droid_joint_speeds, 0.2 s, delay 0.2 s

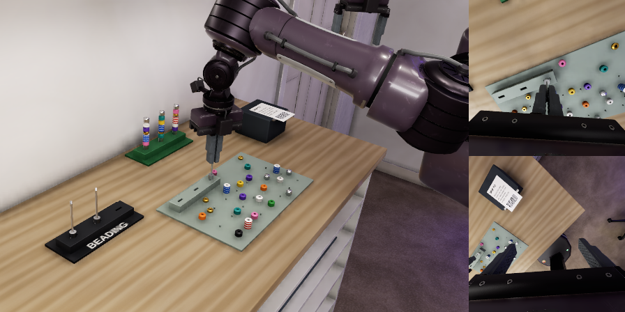R joints 139 23 -136 78 -80 47 156, 556 -230 1209, 0 0 -100, -43 -91 0, 110. L joints 104 27 -123 78 -67 18 133, 570 194 964, 0 0 -100, -13 -99 0, 3. Torso joints 789. Base. Camera -205 831 1509, 65 -59 -47, -62 -77 11

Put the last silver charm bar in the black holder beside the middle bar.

[-0.01, -0.01, 0.00, -0.02, 0.00, 0.01, -0.01, 0.00, 0.30, 0.31, -0.02, 0.05, -0.26, 0.14, -0.35, 1.00, -0.001, 0.000, 0.000, 0.00]
